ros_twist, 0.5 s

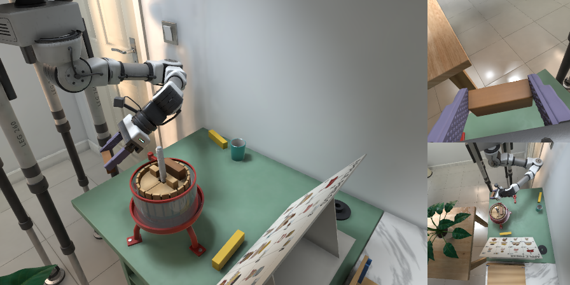R 462 -113 198, -49 -67 -56, -81 59 0, 67. Base. Camera 1012 -516 646, -40 73 -55, 88 47 -2

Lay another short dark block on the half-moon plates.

twist: {linear: {x: 0.175, y: -0.054, z: 0.142}, angular: {x: 0.00, y: 0.01, z: 0.34}}
gripper: {position: 0.057}
cmd_vel: {linear: {x: 0.000, y: 0.000}, angular: {z: 0.000}}
